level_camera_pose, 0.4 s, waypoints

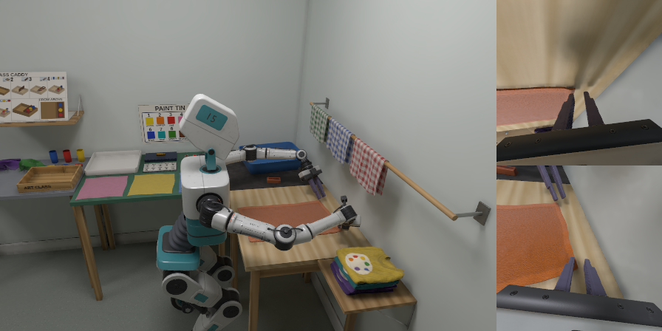R 488 990 1375, 19 72 67, 98 -7 -21, 24. L 436 989 1658, 42 72 -56, 84 -7 55, 24. Base. Camera 1024, 1 44 90, 100 -2 0
R622747594519572567598493479024 L609747664542572444584493555024 B500500500

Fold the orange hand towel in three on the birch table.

R623741592525572564595493471035 L609741666547572449578493562035 B499500500
